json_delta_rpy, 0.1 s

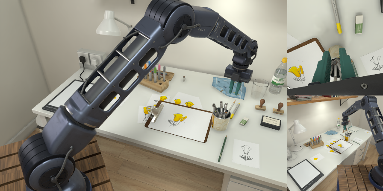R 982 104 160, -7 -5 -100, 55 -83 0, 17. Camera 246 -616 862, 28 75 -60, 92 -38 -3

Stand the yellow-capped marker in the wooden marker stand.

{"arm": {"position": {"x": 3.0, "y": -3.4, "z": -20.7}, "grip": 0.22}}
